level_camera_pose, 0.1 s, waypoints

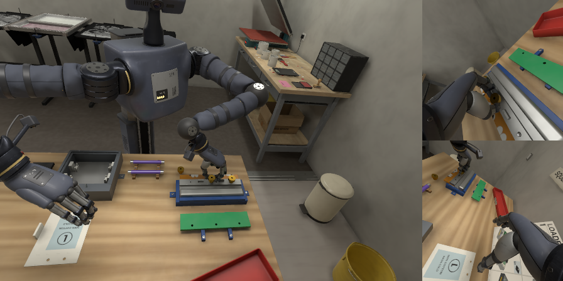R -278 473 295, 0 100 0, 100 0 -8, 96, tips 15 -12 123, 21 106 124, 4 106 125, -13 107 122, -28 104 102. L 83 600 543, 0 100 -1, -100 0 6, 19, tips 15 -29 124, 23 -64 125, 6 -63 124, -10 -42 56, -22 -42 51. Base. Camera 670, 8 61 78, 99 -13 0
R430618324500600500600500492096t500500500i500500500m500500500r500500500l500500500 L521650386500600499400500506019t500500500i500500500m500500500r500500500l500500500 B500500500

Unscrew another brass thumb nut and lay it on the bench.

R430618324500600500600500490096 L521650386500600500408500461005t503489498i500507498m500502499r500501500
